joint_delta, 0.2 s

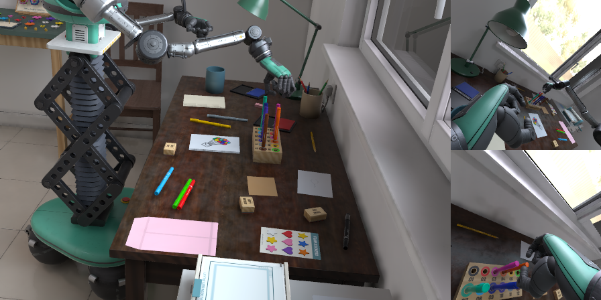R joints 51 9 -31 61 -5 -76 44, 672 -199 189, 2 -14 -99, 92 -40 8, 10, tips 18 29 107, 18 65 108, 6 44 74, -10 40 66, -21 39 60. L joints -19 20 32 113 106 -74 9, 353 259 273, -1 -99 -17, -100 1 0, 14, tips 17 -26 107, 18 -67 108, 6 -44 74, -10 -40 66, -22 -39 59. Torso joints 337. Base. Camera 538 -1815 780, -1 90 -44, 100 5 8

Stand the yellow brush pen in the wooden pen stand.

R491522508552566486394504t499497500i499503500m500500500r500500499l500500500 L500500500500500500500499t500500500i500500500m500500500r500500500l500500500 B500500500
